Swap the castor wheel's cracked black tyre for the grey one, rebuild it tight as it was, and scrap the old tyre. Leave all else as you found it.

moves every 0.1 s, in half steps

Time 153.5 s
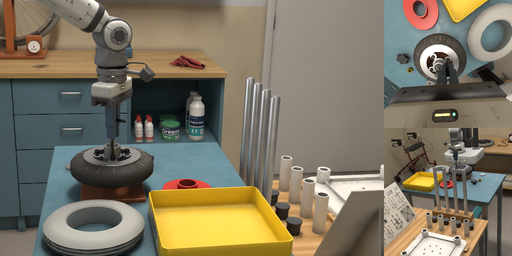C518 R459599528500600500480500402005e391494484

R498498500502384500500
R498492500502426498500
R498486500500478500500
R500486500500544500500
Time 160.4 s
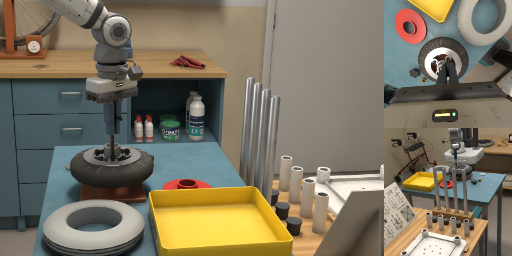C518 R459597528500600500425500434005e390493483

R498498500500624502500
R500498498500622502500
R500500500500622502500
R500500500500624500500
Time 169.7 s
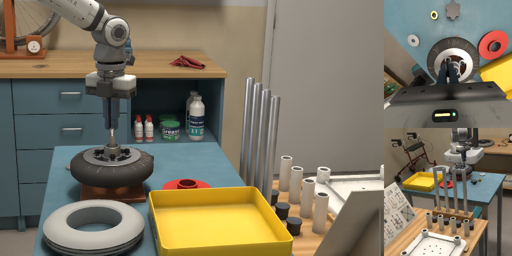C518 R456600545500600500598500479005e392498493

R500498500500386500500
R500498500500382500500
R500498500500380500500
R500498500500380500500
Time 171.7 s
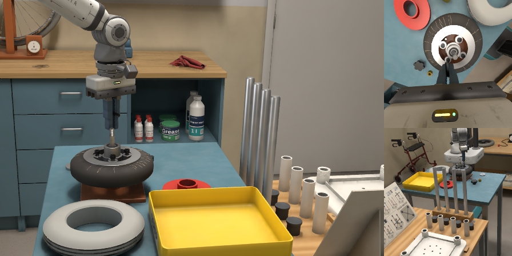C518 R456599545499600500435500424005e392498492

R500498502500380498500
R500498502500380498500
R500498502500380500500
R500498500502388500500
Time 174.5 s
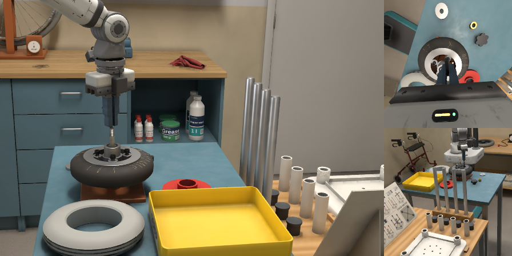C518 R456597545500600500578500563005e391497492

R500500502500624500500
R500500502500616500500
R500502500500574500500
R500506500502530500500
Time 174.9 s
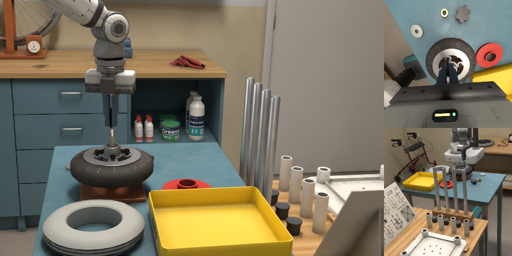C518 R456597545500600500600500493005e392497492

R500508500
R500512500
R500514502
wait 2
R500508500
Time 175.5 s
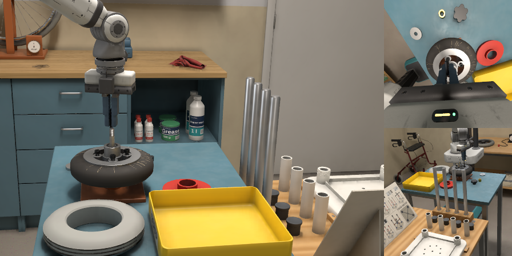C518 R456597545500600500600500490005e392497492

R500502500
hold
R500502502
R500504502
hold
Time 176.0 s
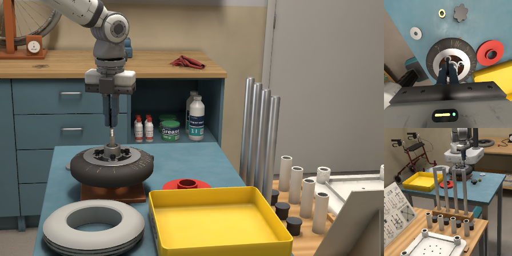C518 R456597545500600500600500490005e392497492

R500508502
R500512502
hold
hold
R500504500
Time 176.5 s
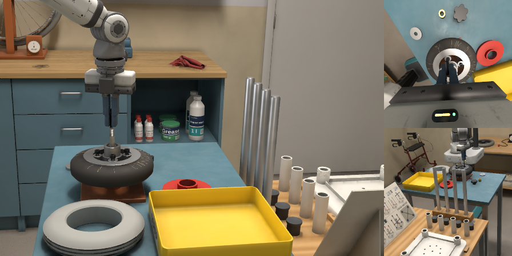C518 R456597545500600500600500490005e392497492

R500496500
R500494502
R498496502
R498500500
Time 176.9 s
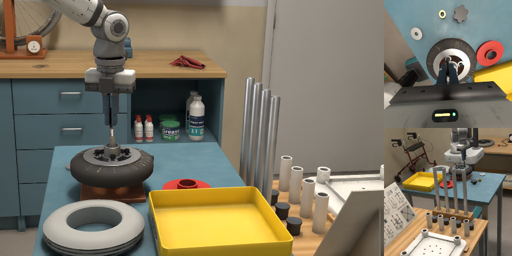C518 R456597545500600500600500491005e391497492

R500504500
R500508500
R500512500
hold
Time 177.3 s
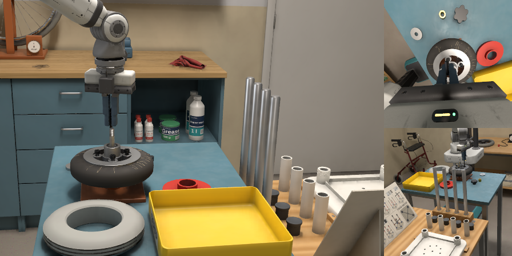C518 R456597545500600501600500491005e391497492

hold
R500508498498500502500
R500502498498496502500
R500502498498478500500
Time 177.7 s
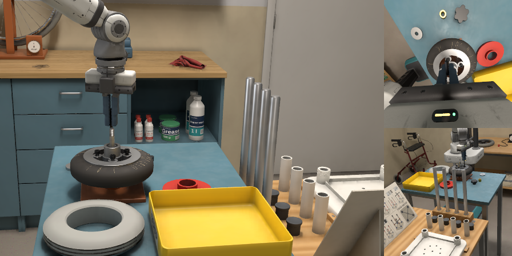C518 R456597545500600500600500493005e392497492

R500502498500458500500
R500502498500446500500
R500502498500442500500
R498502498498442500500
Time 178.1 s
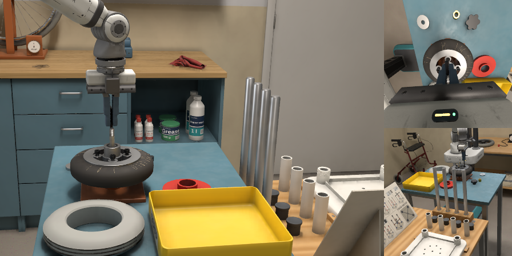C518 R456597545500600500597500525005e392497492

R498502498498442500500
R500502500500442500500
R500502500500444500500
R500502500500444500500
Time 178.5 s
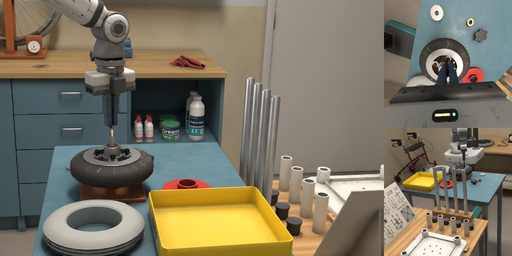C518 R456597545500600500576500565005e392497492

R500502500500442500500
R500502498500442500500
R500504498500444500500
R500504498500454498500
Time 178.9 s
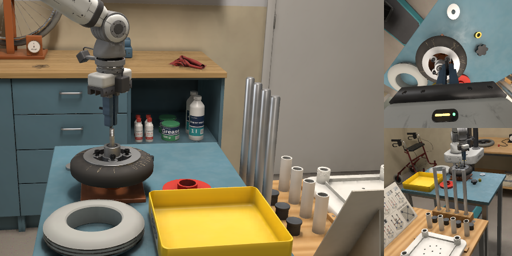C518 R455597545499600501544500590005e391497492

R500506500498466498500
R500508500498482500500
R502512500
hold
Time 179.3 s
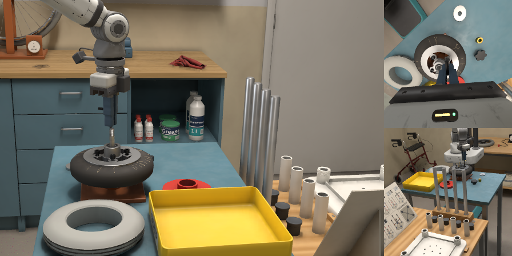C518 R455597545500600500533500594005e392497492

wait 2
R502506498
R502502498500504500500
R502502498500520500500
R502502498500538498500
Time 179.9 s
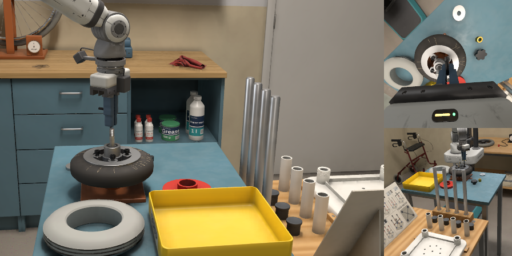C518 R456597545499600500538500592005e392497492

R500502500498548498500
R500502500498550500500
R500502500500548500500
R500502500502548500500
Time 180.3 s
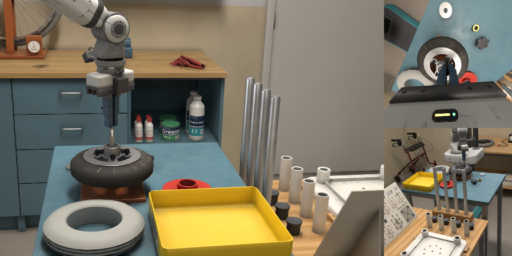C518 R456598545500600500567500574005e392497492

R500500500500542500500
R500502500500532500500
R500504500500518500500
R498506500
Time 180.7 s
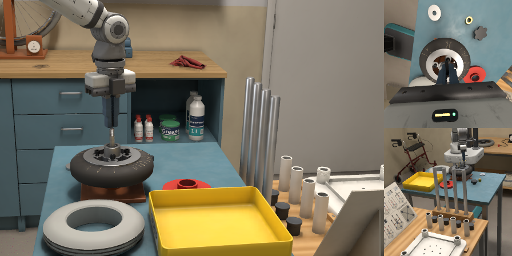C518 R456598545500600500582500557005e392497492

hold
hold
hold
R500502500500454502500
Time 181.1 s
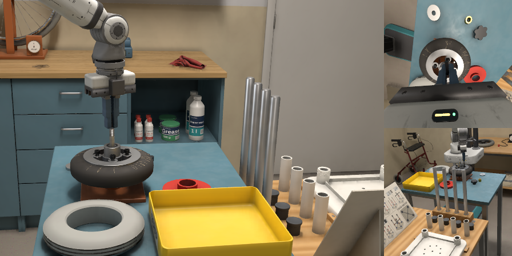C518 R456598545500600500581500558005e392497492

R500502500500408502500
R500502500500384500500
R498502500500382500500
R498502500500382500500
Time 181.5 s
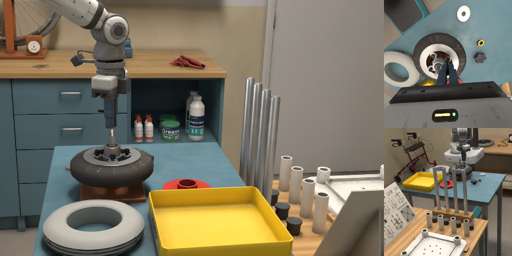C518 R456598545500600500515500599005e392497492

R500502500500382500500
R500502500500382500500
R500502500500382500500
R500502500500382500500
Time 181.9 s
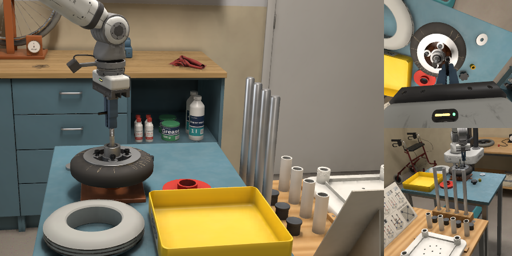C518 R456598545500600500437500578005e392497492

R500500500500380500500
R500502500500380500500
R500502500500382500500
R500502500500384500500
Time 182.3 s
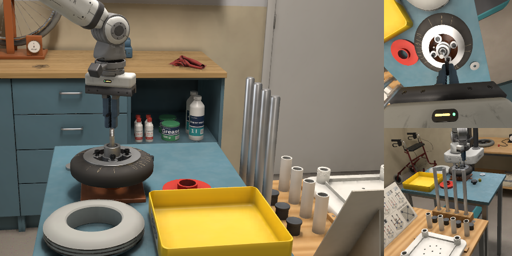C518 R456598545500600500400500505005e392497492

R500502500500384500500
R500502500500382500500
R500502500500382500500
R500502500500382500500
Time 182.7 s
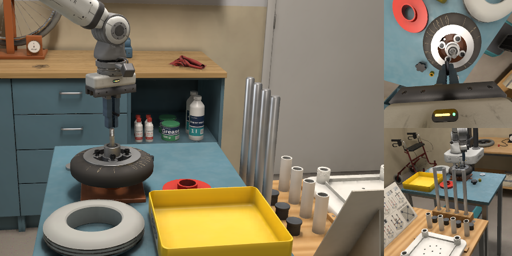C518 R456598545500600500429500429005e392498492

R500502500500384500500
R500502500500384500500
R500502500500384500500
R500502500500382500500
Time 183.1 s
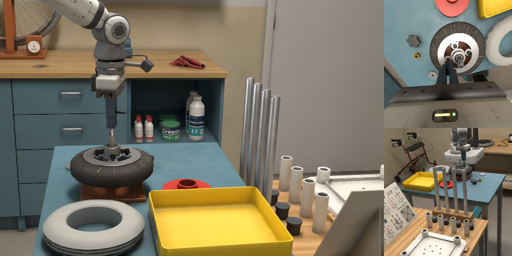C518 R456598545500600500504500400005e392498492

R500500500500390500500
R500494500500428500500
R500488500500478500500
R500486500500536500500
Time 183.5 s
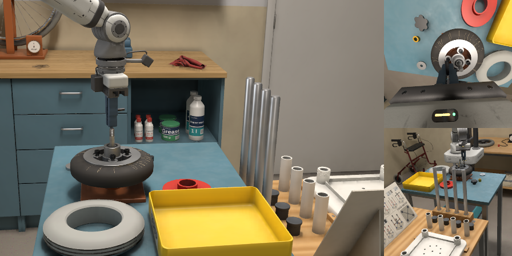C518 R456597545500600500541500409005e392497492

R500494500500578500500
R500500500500598500500
R500500500500600500500
R500498498500600500500
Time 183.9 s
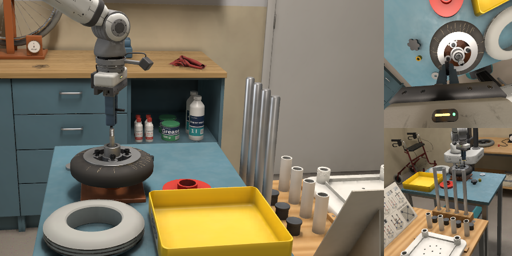C518 R456597545500600500475500403005e392497492

R500500500500594500500
R500502500500562500500
R498506500
R498508500500504500500
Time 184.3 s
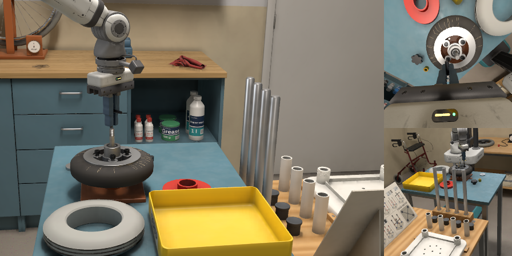C518 R456597545500600500442500418005e392497492

R500510500
hold
hold
hold
R500502500500460500500
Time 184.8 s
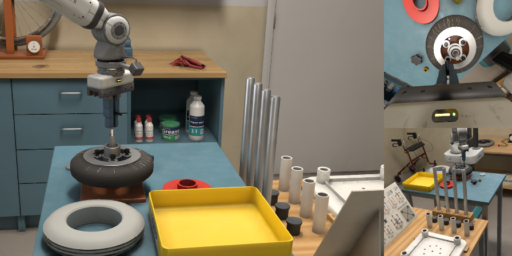C518 R456598545500600500442500418005e392498492

R500502500500420500500
R500502500500400500500
R500502500500398500500
R498502500500398500500
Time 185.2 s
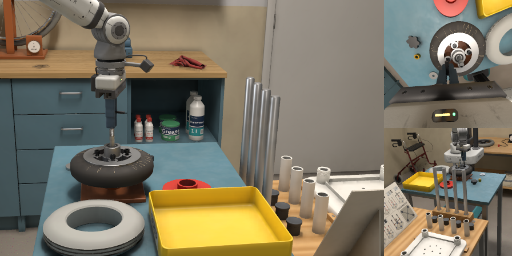C518 R456598545500600500501500400005e392498492

R498500500500404500500
R498494500500438500500
R500488500500482500500
R500486500500544500500
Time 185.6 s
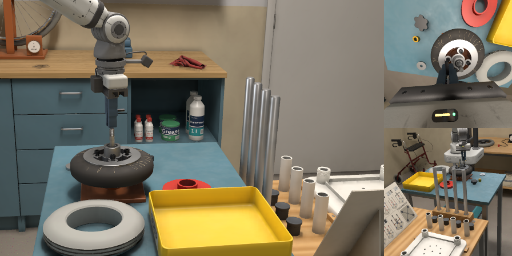C518 R456597545500600500543500410005e392497492

R500492500500594500500
R500500500500618500500
R500500500500622500500
R500500498500622500500
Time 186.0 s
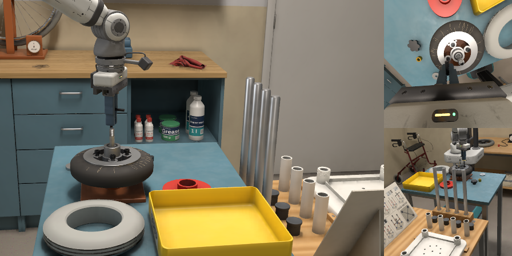C518 R456597545500600500481500402005e391497492

R500500498500624500500
R500500498500624500500
R498500500500624500500
R498498500500622500500
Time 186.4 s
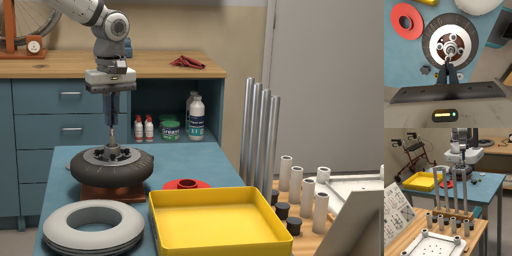C518 R456597545500600500408500462005e391497492

R498500500500622500500
R500500500500624500500
R500500500500624500500
R500498500502624500500
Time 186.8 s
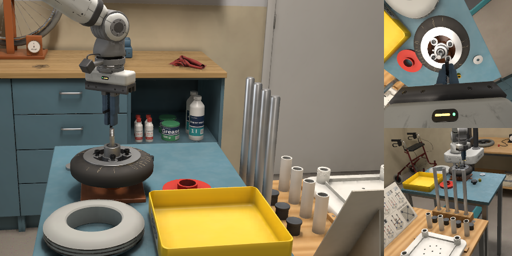C518 R456597545500600499411500546005e391497492

R498498500502624500500
R498500500500624502500
R500500500500624502500
R502500500500624500500
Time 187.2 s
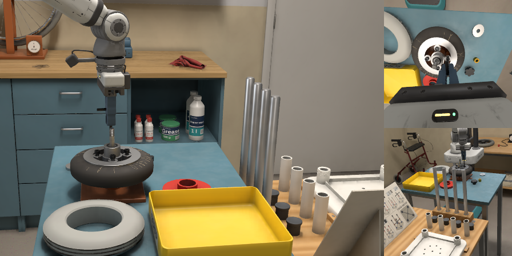C518 R456597545499600500480500598005e391497492

R500498500500622500500
R498500502500622500500
R500500502500624500500
R500500500500624500500
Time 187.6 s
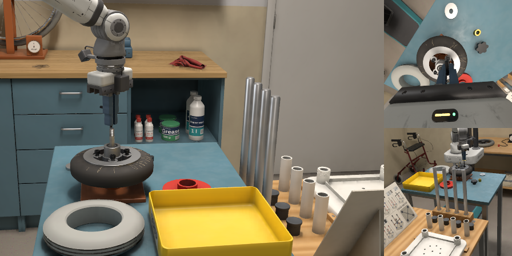C518 R456597545500600500562500578005e391497492

R500500500500624500500
R500500500500624500500
R500500500500616500500
R500500500500574500500
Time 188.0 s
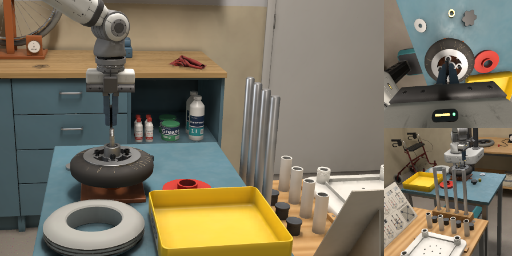C518 R456597545500600500600500504005e391497492

R500504500500530500500
R500508500
R500510500
hold
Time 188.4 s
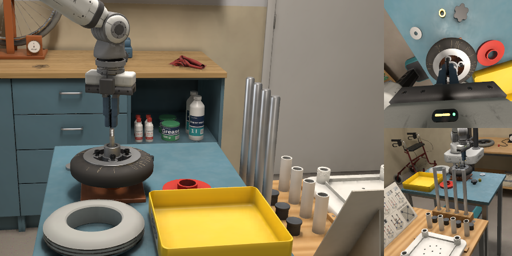C518 R456598545500600500600500490005e392498492

hold
R500502500502452500500
R498502500502402500500
R498500500500378500500
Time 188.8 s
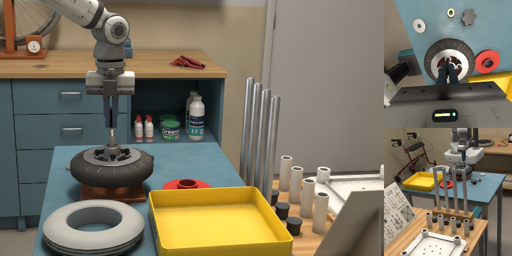C518 R456598545500600500597500522005e392497492

R498500500500376500500
R500500500500376500500
R500500500500376500500
R500502500500376500500
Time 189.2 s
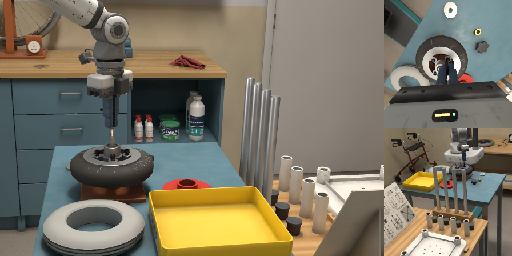C518 R456598545500600500545500589005e392497492

R498502500500376500500
R500502500500376500500
R500502500500376500500
R500502500500376500500
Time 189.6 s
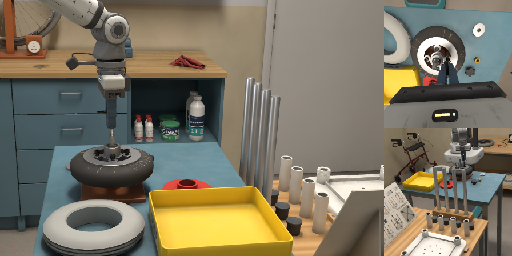C518 R456598545500600500459500591005e392497492

R500502500500376500500
R500502500500376500500
R500502500500376500500
R500502500500376500500
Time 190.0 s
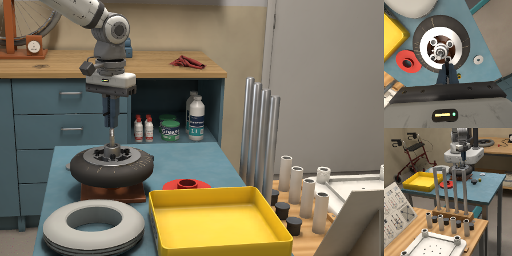C518 R456598545500600500404500527005e392497492

R500502500500378500500
R500500500500378500500
R498500500500376500500
R498500500500376500500
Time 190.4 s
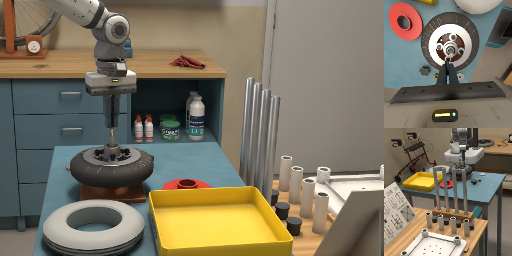C518 R456598545500600500418499443005e392497492

R498500500502376500500
R500500500500376500500
R500500500500376500500
R500502500500376500500
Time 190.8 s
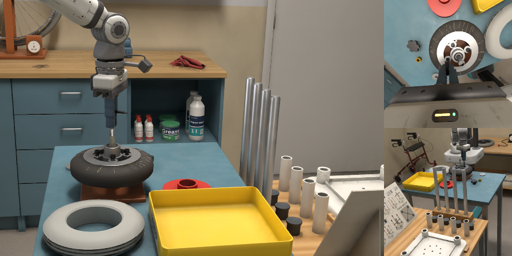C518 R456598545500600500492500400005e392497492

R498500500500384500500
R498494500500426500500
R498488500500478500500
R500486500500544502500
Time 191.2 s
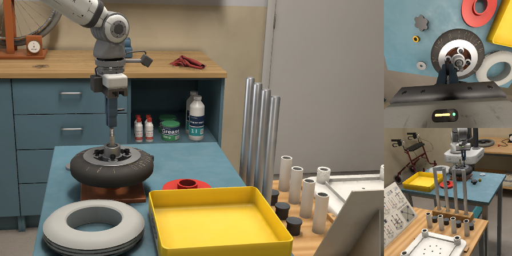C518 R456597545500600500544500410005e391497492

R500492500500594502500
R500500500500618500500
R500500500500622500500
R498498500500622500500
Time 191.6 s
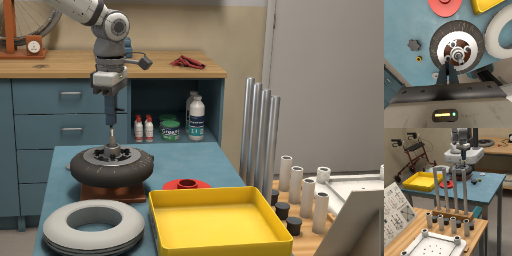C518 R456596545500600500471500404005e391497492

R500500500500624500500
R500500498500624500500
R500500498500624500500
R500498500500624500500
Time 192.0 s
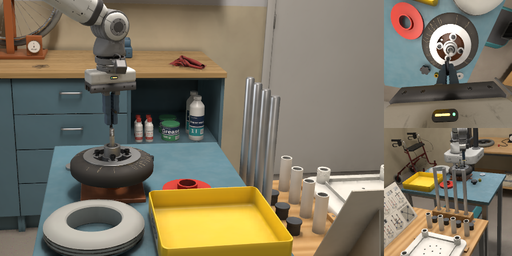C518 R456596545500600500408500462005e391497492

R500500500500624502500
R498500500500622502500
R498500500500622500500
R498500500500624500500
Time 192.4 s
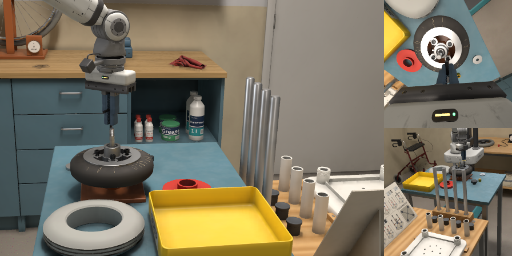C518 R456596545500600500411500546005e391497492

R500500500500624500500
R502500500500624500500
R500498500500624500500
R498498502500624500500
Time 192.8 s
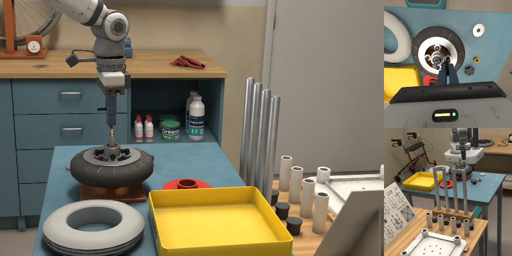C518 R456596545500600500479500598005e391497492

R500498500500624500500
R500500500500624502500
R500500500502624500500
R500500500502622500500
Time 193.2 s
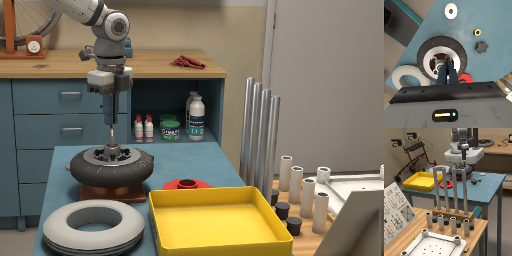C518 R456596545500600500562500578005e391497492

R500500500500622500500
R500500500500624500500
R500500500500616500500
R500500500500574500500
